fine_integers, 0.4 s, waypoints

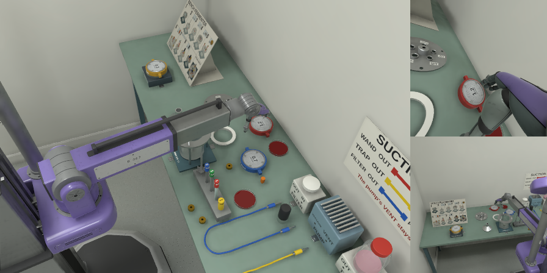R 820 104 899, 0 0 -100, 89 46 0, 93, tips 15 -15 119, 21 110 116, 4 111 119, -12 112 116, -28 108 94. Base. Camera 147 -759 2017, 30 59 -75, 89 -45 0
81985,10371,89881,-16316,-26797,-9,9310,1522,-1549,11852,2096,10976,11600,431,11061,11916,-1214,11202,11556,-2838,10755,9431,0,0,0

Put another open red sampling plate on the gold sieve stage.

88159,-714,85311,-12301,-28901,-2,9310,1524,-1502,11856,2099,10973,11625,428,11056,11963,-1221,11161,11562,-2834,10783,9474,2,-17,-1
